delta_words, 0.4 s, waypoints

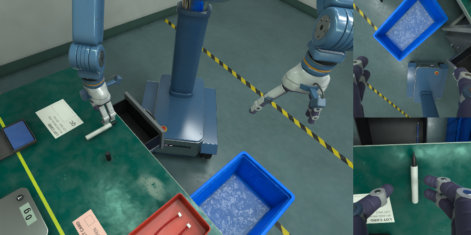R -188 632 494, 0 100 2, 67 1 -74, 46, tips 0 -38 146, 12 26 147, -12 26 147. L 314 446 386, 0 100 0, -100 0 7, 126, tips 0 75 145, 12 -74 147, -12 -74 147. Camera 1461, 7 78 62, 100 -9 0

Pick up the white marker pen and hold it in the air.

R right 5 down 5 near 6 tipnear 1 cw 1 close 23t500518496i500488497m500488497 L right 0 tipaway 0
